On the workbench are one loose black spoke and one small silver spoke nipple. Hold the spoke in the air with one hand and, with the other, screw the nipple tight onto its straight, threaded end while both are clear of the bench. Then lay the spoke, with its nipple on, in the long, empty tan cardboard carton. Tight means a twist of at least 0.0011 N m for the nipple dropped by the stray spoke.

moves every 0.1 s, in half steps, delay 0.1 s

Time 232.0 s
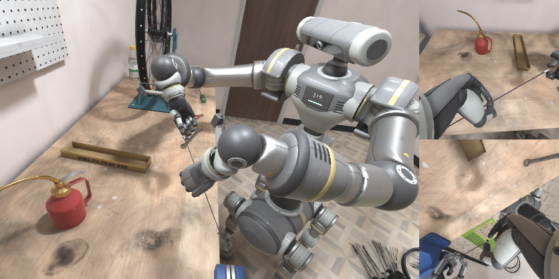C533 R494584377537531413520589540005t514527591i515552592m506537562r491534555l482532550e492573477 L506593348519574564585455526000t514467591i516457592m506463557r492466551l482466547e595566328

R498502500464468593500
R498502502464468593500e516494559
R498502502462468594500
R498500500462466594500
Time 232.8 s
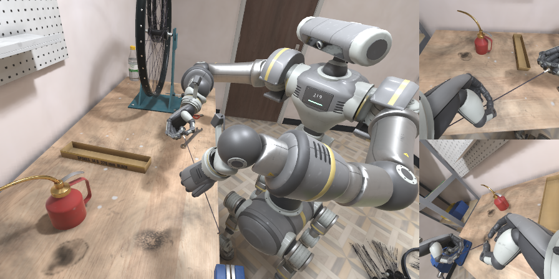C533 R492584377537531412408525470005t514527591i515552592m506537562r491534555l482532550e500574500 L506593348519574564585455526000t514467591i516457592m506463557r492466551l482466547e595566328

hold
R498498500498500502500
R500500500
hold
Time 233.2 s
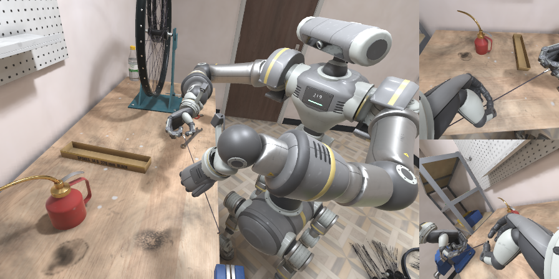C533 R493584377538531413408500460005t514527591i515552592m506537562r491534555l482532550e501576503 L506593348519574564585455526000t514467591i516457592m506463557r492466551l482466547e595566328

hold
R500502500494502499500t500502500i500498500
R500504500490502498500t500505500i501494500
R500502500492502498500
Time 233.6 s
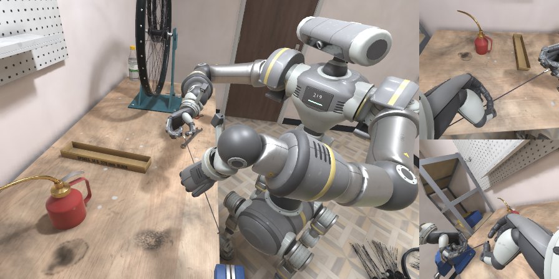C533 R493584377537529412408500461005t514527591i515551592m506537562r491534555l482532550e502577503 L506593348519574564585455526000t514467591i516457592m506463557r492466551l482466547e595566328

Rt500504500i501494500
Rt500503499i500495499
Rt500500498i500498498
Rt501501498i501498498m500500498r500500498l500501498
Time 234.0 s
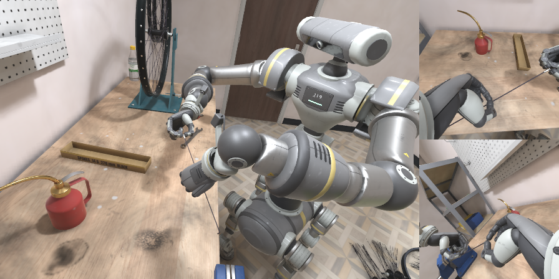C533 R493584377537526411407499462000t514531591i516546593m506537562r491534555l482532550e502579503 L506593348519574564585455526000t514467591i516457592m506463557r492466551l482466547e595566328

Rt501503499i501497499m500500497l501500498
Ri500498500r500500497l501500498
R500500500504502493500t500503499m500500498l501500498
R500500500515512458500i500498499r500501498
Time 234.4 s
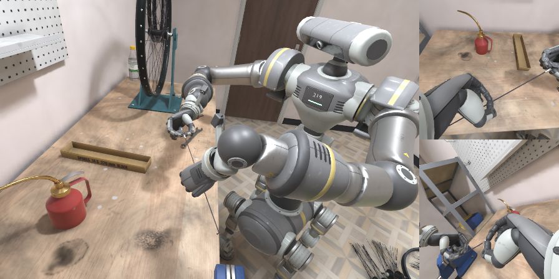C533 R493584377537526411407499462000t515531591i516544592m506537559r491534553l482533548e502579503 L506593348519574564585455526000t514467591i516457592m506463557r492466551l482466547e595566328

R500500500529522422500m500500499
R502500500536526405500e479488465
R504502501539528404500
R504502501539526404500
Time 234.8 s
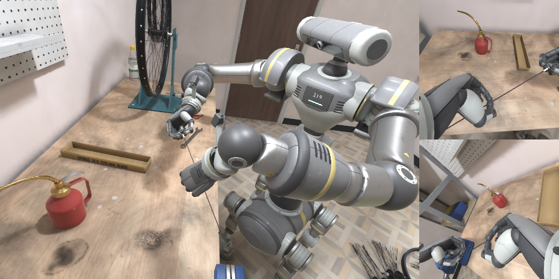C533 R493584377536525410420559484000t515531591i516544592m506537558r492535551l483533547e498575496 L506593348519574564585455526000t514467591i516457592m506463557r492466551l482466547e595566328

R504498499539526404500
R504498499539528404500
R504500501537528403500
R502500500537526403500
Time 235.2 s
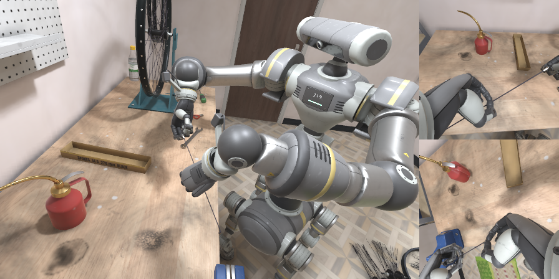C533 R493584377536526411472595517000t514531591i516544592m506537558r492535551l483533547e495575486 L506593348519574564585455526000t514467591i516457592m506463557r492466551l482466547e595566327

R500498498537526403500
R500498498537528403500
R500498498538528406500
R500498498536526405500e500510471
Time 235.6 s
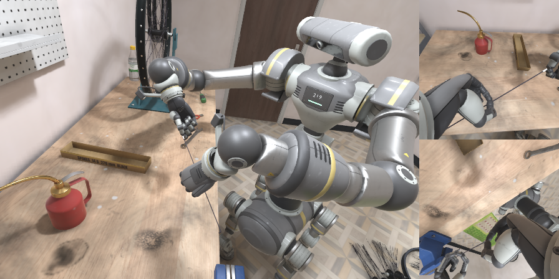C533 R494584377536526411546578542000t514531591i516544592m506537558r492535551l483533547e493577475 L506593348519574564585455526000t514467591i516457592m506463557r492466551l482466547e595566327

R500498498537528403500
R500500500537528403500
R498500500536528405500
R498500498536528405500
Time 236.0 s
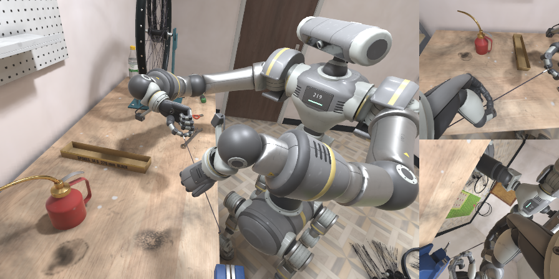C533 R494583377537527411590511541000t514531591i516544592m506537558r492535551l483533547e494581471 L506593348519574564585455526000t514467591i516457592m506463557r492466551l482466547e595566328

R498500498537528403500
R498500500537528403500
R498500500536528405500
R500500500536528405500
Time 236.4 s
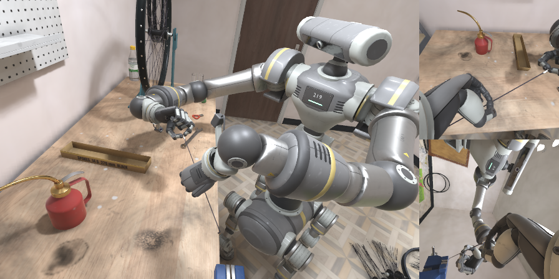C533 R493583376537527411577438514000t514531591i516544592m506537558r492535551l483533547e497588476 L506593348519574564585455526000t514467591i516457592m506463557r492466551l482466547e595566328

R500502500537528403500
R498502500535528403500
R498502500536528405500
R498502500536528405500
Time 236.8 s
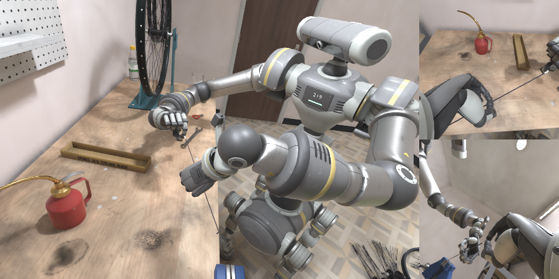C533 R493583376538526411514403478000t514531591i516544592m506537558r492535551l483533547e502592489 L506593348519574564585455526000t514467591i516457592m506463557r492466551l482466547e595566328

R500502500536530405500
R500504500536530405500
R500504500535526411500
R500504500522516445500
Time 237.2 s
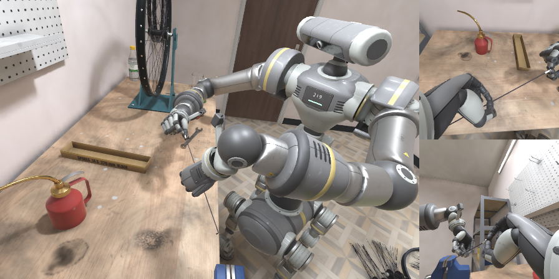C533 R493583376537525411443431457000t514531591i516544592m506537558r492535551l483533547e507592500 L506593348519574564585455526000t514467591i516457592m506463557r492466551l482466547e595566328

R500502500508506481500
R498502500
hold
Rt500502499i500499500l500501499
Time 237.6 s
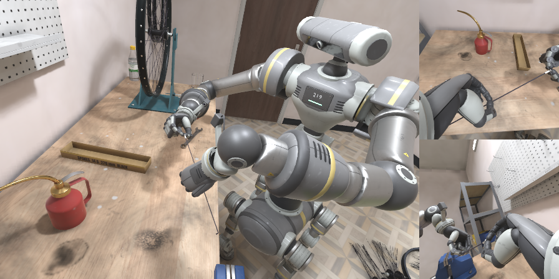C533 R493584376537525411425452455000t514531591i516544592m506537558r492535551l483533547e509595502 L506593348519574564585455526000t514467591i516457592m506463557r492466551l482466547e595566328

Rt500501500l500501500
Rt500499500i500501500l500499500
Rl500499500
Rt500498500i500502500
Rt500497500i499505500m500500501r500500501l500500501
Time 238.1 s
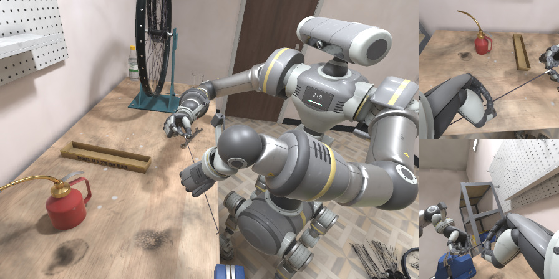C533 R493584376537526411425452455000t514530591i516545592m506537558r492535551l482533547e509595502 L506593348519574564585455526000t514467591i516457592m506463557r492466551l482466547e595566328

Rt500496500i499506500m500500503r500500502
Ri499505500
Rt500499500r500500502l500500501
Rm499500502l500500501
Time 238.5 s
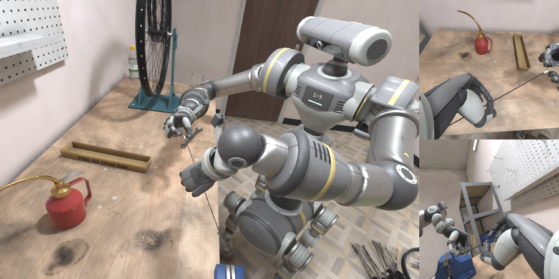C533 R493584376537526411425452455005t514527591i515551592m506537561r492535553l482533548e509595502 L506593348519574564585455526000t514467591i516457592m506463557r492466551l482466547e595566328

Rl501500501
Rr500500501l501500501
R500498500498498508500l500500502
R498498500485488542500l500500501
R498498500469478577500r500499501l500500501
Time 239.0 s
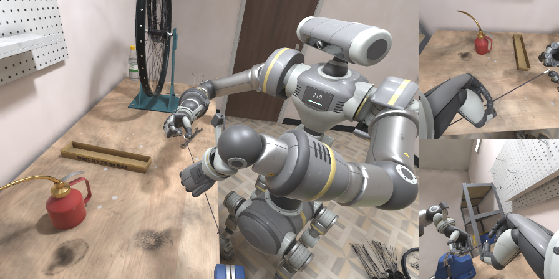C533 R493584376537526411429446455005t514527591i515552592m505537562r492535555l482533550e509594502 L506593348519574564585455526000t514467591i516457592m506463557r492466551l482466547e595566328

R498498500462472592500
R500498498463472597500
R504498499463472597500
R504498501464470595500
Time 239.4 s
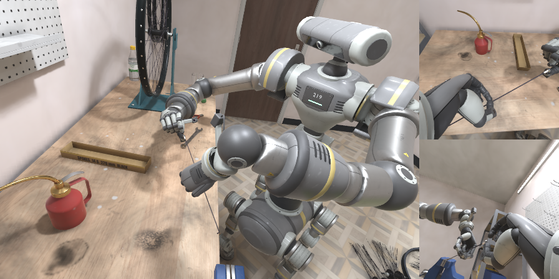C533 R492583376536526411493405469005t514527591i515552592m505537562r492534556l482533550e503590495 L506593348519574564585455526000t514467591i516457592m506463557r492466551l482466547e595566328

R502500500464470595500
R504498501463472597500
R504498501463472597500
R504498501464470595500
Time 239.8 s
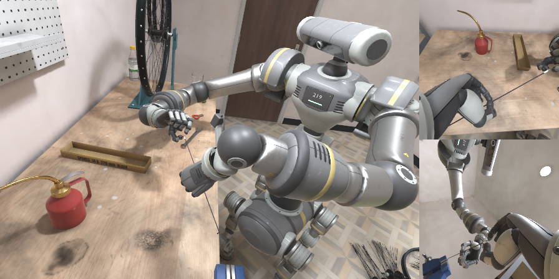C533 R493583376537526411563423503005t514527591i515552592m505537562r492534556l482533550e499590481 L506593348519574564585455526000t514467591i516457592m506463557r492466551l482466547e595566328

R504500501464472595500
R502502502464472595500
R502500502465472597500
R502500500465472597500
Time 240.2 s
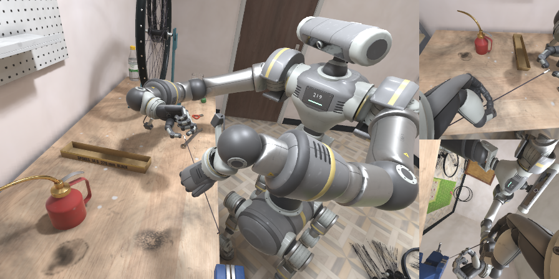C533 R493583376537526411593489536005t514527591i515552592m505537562r492534556l482533550e495584471 L506593348519574564585455526000t514467591i516457592m506463557r492466551l482466547e595566328

R502502500464472595500
R502502502464472595500
R500502502463472597500
R500502500461472596500
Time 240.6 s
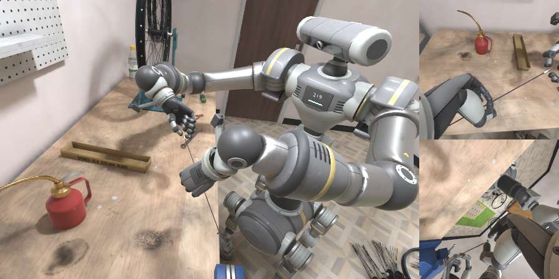C533 R494583377537527411563563545005t514527591i515552592m505537562r492534556l482533550e493578472 L506593348519574564585455526000t514467591i516457592m506463557r492466551l482466547e595566328

R500502500462474594500
R498502502464474595500
R498502502463472597500e509488555
R498502500463472597500
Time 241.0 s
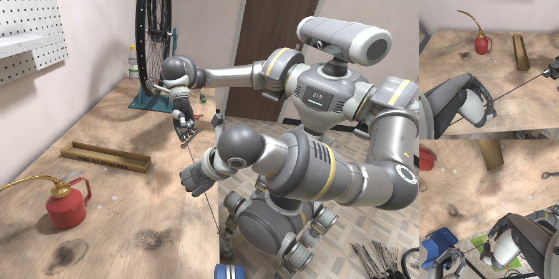C533 R493584377537526411493596526005t514527591i515552592m505537562r492534556l482533550e494576481 L506593348519574564585455526000t514467591i516457592m506463557r492466551l482466547e595566328

R498502500464474595500
R498500500464474595500
R498500502463472597500
R496500499461472596500
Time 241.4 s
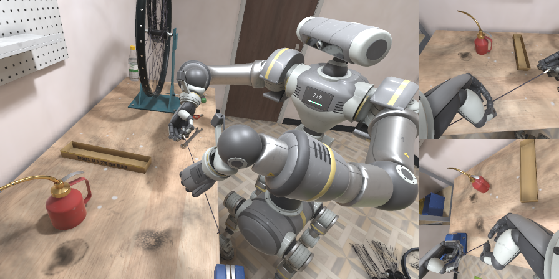C533 R493584377536526411427568491005t514527591i515552592m505537562r492534556l482533550e497575493 L506593348519574564585455526000t514467591i516457592m506463557r492466551l482466547e595566327

R496500499462474594500
R498498500465474589500
R500498500478484555500
R500500500492496519500
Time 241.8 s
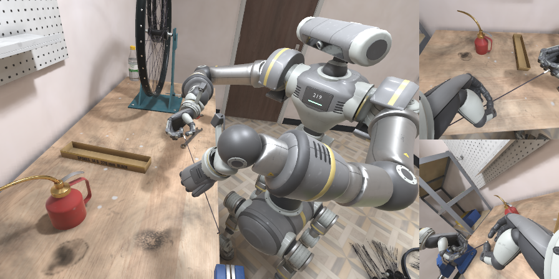C533 R493584377537526411407504463005t514527591i515552592m505537562r492534556l482533550e502578502 L506593348519574564585455526000t514467591i516457592m506463557r492466551l482466547e595566327

hold
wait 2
Rt500502500i500498500
Rt500505500i500495500
R500502498i501495500
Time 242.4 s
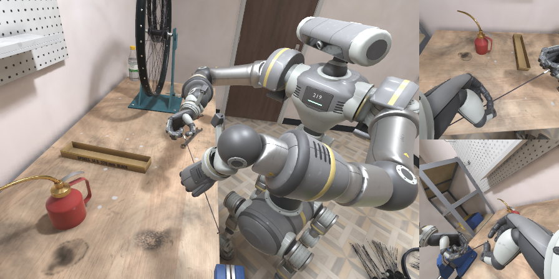C533 R493584377536526411407500462004t514527591i515551592m505537562r492534556l482533550e503580503 L506593348519574564585455526000t514467591i516457592m506463557r492466551l482466547e595566327

Rt500504500i501495500
Rt500503500i501495500
Rt500499499i500499499
Rt501501498i500498498m500500499r500500498l500500499
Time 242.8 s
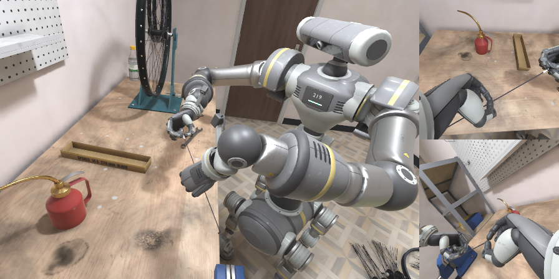C533 R493584376536526410407500462000t514531591i516547593m505537562r492534556l482533550e503580503 L506593348519574564585455526000t514467591i516457592m506463557r492466551l482466547e595566327

Rm500500497l501500498
Rt500502499i500497499r500500497
Rm500500497l501500498
hold
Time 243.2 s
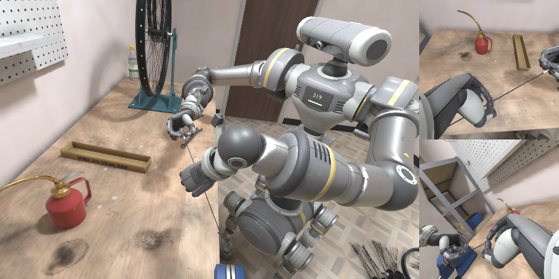C533 R493584376536526410407500462000t515531590i516546591m505537560r492534554l482533549e503580503 L506593348519574564585455526000t514467591i516457592m506463557r492466551l482466547e595566327

Rm500500498r500501498
Rl500501499
hold
R500500500504502493500
R498500500515512458500
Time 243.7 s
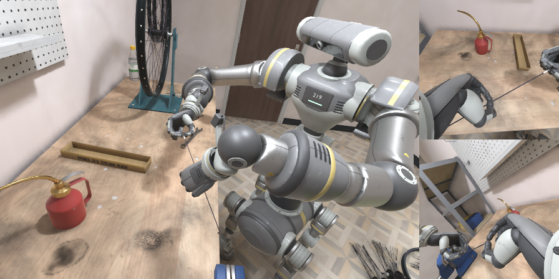C533 R493584376536526410407500462000t514531590i516545592m505537557r492534551l482533547e503580503 L506593348519574564585455526000t514467591i516457592m506463557r492466551l482466547e595566327

R500500500529522422500e483484476
R504500501536526407500
R504500501539526404500
R504500501539526404500
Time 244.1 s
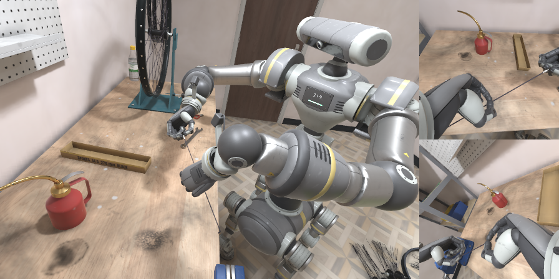C533 R493584377536525410416550480000t514531590i516545592m505537557r492535551l482534546e499577498 L506593348519574564585455526000t514467591i516457592m506463557r492466551l482466547e595566327

R504500501539526404500
R504500501537528403500
R502498498537528403500
R502498498539526404500
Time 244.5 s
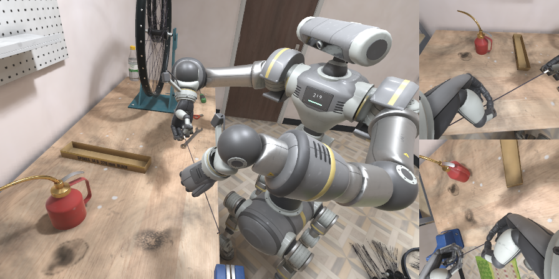C533 R493584377536526410472595516000t514531590i516545592m505537557r492535551l482534546e495577486 L506593348519574564585455526000t514467591i516457592m506463557r492466551l482466547e595566327

R502498498539526404500
R502498500536528405500
R500498500536528405500
R500500500537526403500
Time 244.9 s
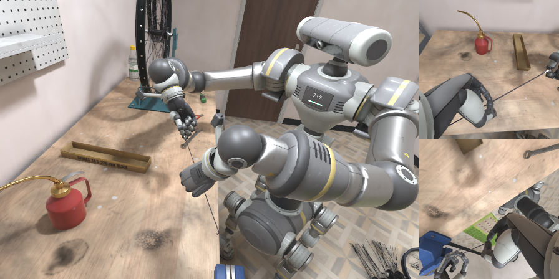C533 R494584377536527411546578542000t514531590i516545592m505537557r492535551l482534546e493578474 L506593348519574564585455526000t514467591i516457592m506463557r492466551l482466547e595566327

R500500498537528403500
R498498498536528405500
R498498500536528405500e509522504
R498500500537528403500
